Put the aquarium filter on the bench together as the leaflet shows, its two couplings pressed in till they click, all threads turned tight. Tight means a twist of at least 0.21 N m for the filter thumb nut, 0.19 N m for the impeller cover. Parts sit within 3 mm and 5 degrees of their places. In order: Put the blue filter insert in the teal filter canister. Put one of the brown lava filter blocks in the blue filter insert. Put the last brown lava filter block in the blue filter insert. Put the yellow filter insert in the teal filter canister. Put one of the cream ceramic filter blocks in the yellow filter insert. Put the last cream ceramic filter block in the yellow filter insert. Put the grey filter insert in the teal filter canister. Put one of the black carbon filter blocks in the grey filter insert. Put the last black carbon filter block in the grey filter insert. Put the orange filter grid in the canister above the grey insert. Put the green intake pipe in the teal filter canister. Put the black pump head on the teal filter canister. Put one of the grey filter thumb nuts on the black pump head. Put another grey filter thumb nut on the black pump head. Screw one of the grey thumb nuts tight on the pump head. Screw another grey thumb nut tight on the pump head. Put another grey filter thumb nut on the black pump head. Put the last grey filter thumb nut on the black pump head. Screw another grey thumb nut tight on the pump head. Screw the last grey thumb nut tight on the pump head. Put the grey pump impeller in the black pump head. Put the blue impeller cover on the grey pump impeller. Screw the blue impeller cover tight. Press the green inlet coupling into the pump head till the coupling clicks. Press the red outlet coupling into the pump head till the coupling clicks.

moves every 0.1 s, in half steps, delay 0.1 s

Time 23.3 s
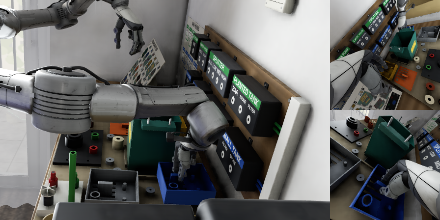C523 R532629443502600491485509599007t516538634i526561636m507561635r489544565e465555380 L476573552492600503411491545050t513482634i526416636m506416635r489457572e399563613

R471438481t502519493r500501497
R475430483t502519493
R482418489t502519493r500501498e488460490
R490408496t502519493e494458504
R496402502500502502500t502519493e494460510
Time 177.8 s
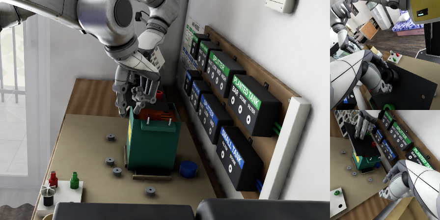C523 R494573418493600494573509567012t515531634i517571635m507547580r489543571e415501346 L495578489499600499538501592048t513482634i527418635m507418635r488453560e438524565

L546526497t501471493e529528455
L516514501t501471493
L500500502t501471493
Lt501471493
Lt501471493
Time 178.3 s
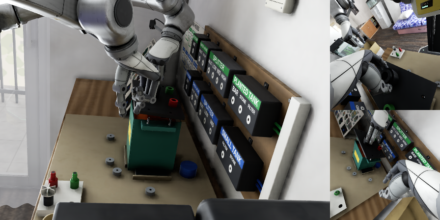C523 R494573418493600494573509567012t515531634i517571635m507547580r489543571e415501346 L504583488500600500538501592048t513482634i527418635m507418636r488453560e444529556

L498502502500500494500t501471493
L494512504496500486500t501471493
L492516504496498486500t501471493
L494510504498498492500t501471493
L496506502t501471493
